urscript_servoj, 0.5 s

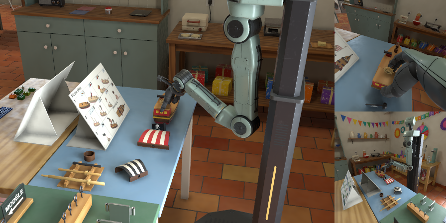R joints 19 -14 131 -25 -82 71, 449 -197 106, 41 3 -91, 7 -100 -1, 69, tips 20 12 149, 31 101 150, 8 100 150, -13 49 79. Torso joints 634. Base. Camera -81 1479 963, 26 -85 -45, -95 -30 1
servoj([0.3264, -0.2378, 2.2868, -0.4410, -1.4305, 1.2377])
rq_move(102)
set_thumb([0.020, 0.012, 0.149])
set_index([0.031, 0.101, 0.150])
set_middle([0.008, 0.100, 0.150])
set_ring([-0.013, 0.049, 0.079])
set_torso([0.634])
set_base([0.000, 0.000, 0.0000])

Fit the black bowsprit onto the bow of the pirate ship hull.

servoj([0.1598, -0.0521, 2.2640, -0.5444, -1.6072, 1.3675])
rq_move(178)
set_thumb([0.019, 0.031, 0.149])
set_index([0.031, 0.080, 0.150])
set_middle([0.008, 0.088, 0.150])
set_base([0.000, 0.000, 0.0001])
